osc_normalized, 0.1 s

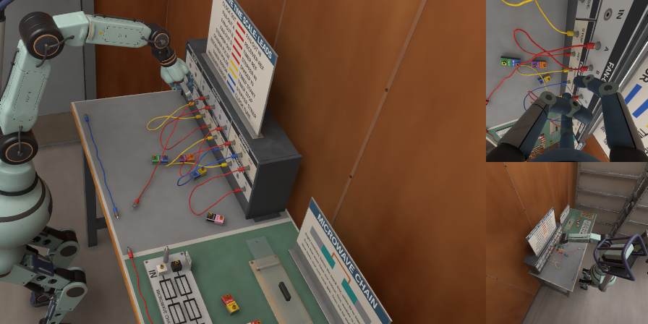R 527 40 258, 45 -7 -89, 82 -37 44, 30, tips 0 28 102, 18 10 147, -18 10 147. Base. Camera -18 -1400 1418, 36 64 -68, 92 -36 16

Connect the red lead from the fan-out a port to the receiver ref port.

[-0.054, -0.071, 0.008, 0.016, 0.006, -0.123, 0.58, 0.000, 0.000, 0.000, 0.000, 0.000, 0.000, 0.000, 0.000, 0.000, 0.000, 0.000, 0.000]
